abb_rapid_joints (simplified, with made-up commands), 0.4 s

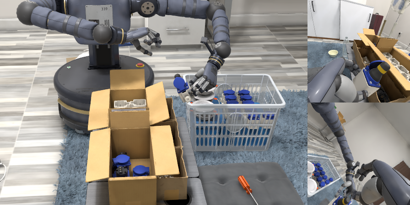R joints 103 9 -104 83 4 31 77, 452 227 594, 2 66 -75, -40 69 60, 30, tips 15 24 124, 24 69 125, 6 69 125, -10 40 66, -22 39 60. L joints -5 84 -8 98 134 -34 -5, 505 380 435, 8 -73 -68, -100 -6 -5, 46, tips 16 -17 124, 24 -78 125, 7 -78 125, -10 -43 56, -22 -42 51. Torso joints 154. Camera 1984 111 1254, -86 7 -51, 7 100 1
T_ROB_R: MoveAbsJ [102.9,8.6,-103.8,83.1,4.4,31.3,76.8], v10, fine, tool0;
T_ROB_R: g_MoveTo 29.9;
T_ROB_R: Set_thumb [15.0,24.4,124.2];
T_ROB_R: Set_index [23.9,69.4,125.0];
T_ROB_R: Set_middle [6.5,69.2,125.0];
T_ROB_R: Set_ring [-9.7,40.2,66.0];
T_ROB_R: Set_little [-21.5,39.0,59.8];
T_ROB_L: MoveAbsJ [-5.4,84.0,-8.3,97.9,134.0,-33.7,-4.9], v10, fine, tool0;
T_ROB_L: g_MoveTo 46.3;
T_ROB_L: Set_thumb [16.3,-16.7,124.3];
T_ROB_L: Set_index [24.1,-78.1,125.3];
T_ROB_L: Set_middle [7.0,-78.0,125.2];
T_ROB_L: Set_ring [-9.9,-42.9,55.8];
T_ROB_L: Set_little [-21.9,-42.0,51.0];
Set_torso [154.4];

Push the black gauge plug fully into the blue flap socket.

T_ROB_R: MoveAbsJ [104.3,10.3,-104.2,84.4,5.3,32.1,76.9], v40, fine, tool0;
T_ROB_R: g_MoveTo 29.7;
T_ROB_R: Set_thumb [15.4,24.1,123.6];
T_ROB_R: Set_index [23.8,69.2,125.0];
T_ROB_R: Set_little [-20.6,39.0,59.1];
T_ROB_L: MoveAbsJ [4.8,74.2,-13.2,90.7,129.7,-40.7,-4.7], v150, fine, tool0;
T_ROB_L: g_MoveTo 31.4;
T_ROB_L: Set_thumb [21.0,-65.6,103.4];
T_ROB_L: Set_index [21.8,-55.0,120.2];
T_ROB_L: Set_middle [5.3,-51.7,116.0];
T_ROB_L: Set_ring [-10.0,-43.2,55.6];
T_ROB_L: Set_little [-21.6,-42.0,51.1];
Set_torso [153.6];
